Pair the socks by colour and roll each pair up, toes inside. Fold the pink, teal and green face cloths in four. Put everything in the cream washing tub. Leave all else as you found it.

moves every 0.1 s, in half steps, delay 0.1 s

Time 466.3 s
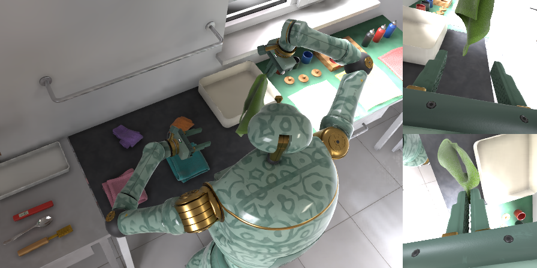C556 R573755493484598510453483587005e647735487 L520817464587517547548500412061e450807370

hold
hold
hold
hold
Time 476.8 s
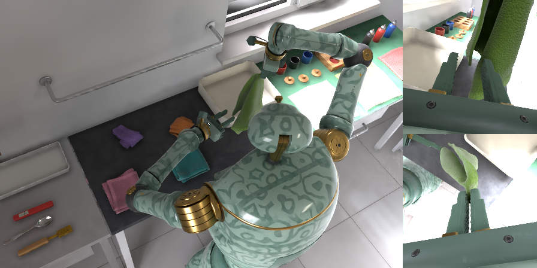C556 R568755491494599516520486597005e641723485 L546813489576509565565500424033e463811393

L522500517e515498522
L521500516e516500520
L518500513e513500517
L512500510e509500514
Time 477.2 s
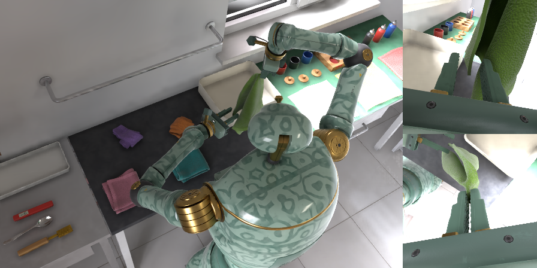C556 R569755491494599516520486597005e641723485 L550813493576509565565500424030e466810398

hold
hold
hold
hold
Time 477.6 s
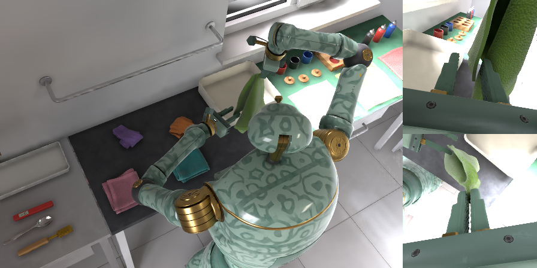C556 R568755491494599516520486597005e641723485 L551813494576509565565500424030e468810400

L502498499
hold
hold
hold
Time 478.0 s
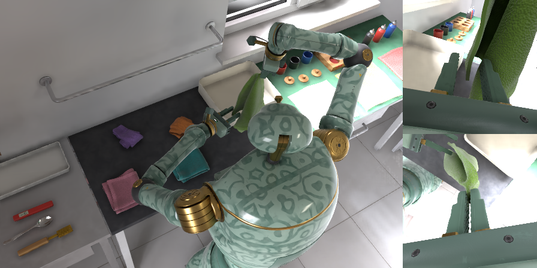C556 R569755491494599516520486597005e641723485 L551813494576509565565500424030e468810400

hold
hold
hold
hold
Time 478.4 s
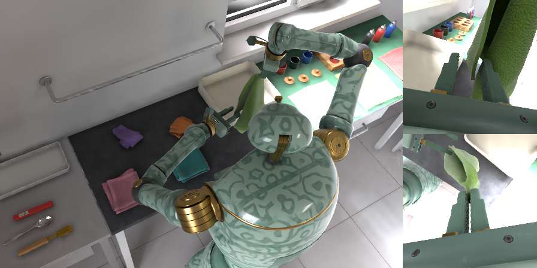C556 R569755491494599516520486597005e641723485 L551813494576509565565500424030e468810400

hold
hold
hold
hold
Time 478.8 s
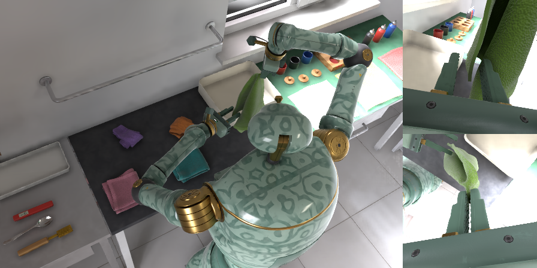C556 R569755491494599516520486597005e641723485 L551813494576509565565500424030e468810400

hold
hold
hold
hold
hold
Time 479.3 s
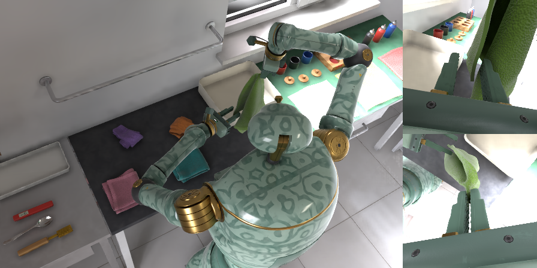C556 R569755491494599516520486597005e641723485 L551813494576509565565500424030e468810400

hold
hold
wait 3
L500500500500500500485
L503500501500500500470
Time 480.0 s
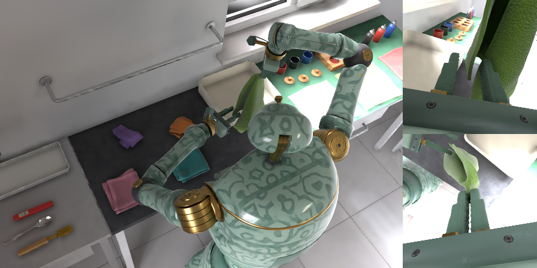C556 R569755491494599516520486597005e641723485 L551813494576509565565500424030e468810400

L503500503
hold
hold
hold
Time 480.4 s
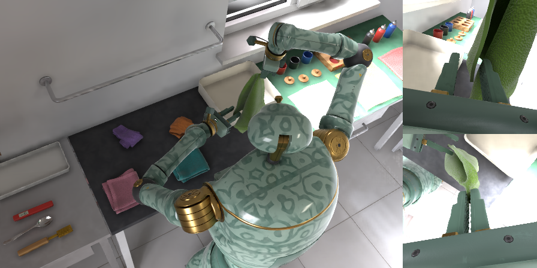C556 R569755491494599516520486597005e641723485 L552813494576509565565500424016e468810400

hold
hold
hold
hold
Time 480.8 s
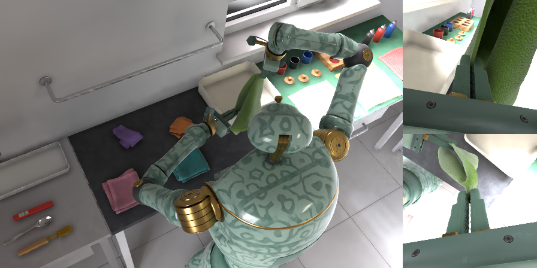C556 R569755491494599516520486597005e641723485 L552813494576509565565500424003e468810400

hold
hold
hold
hold
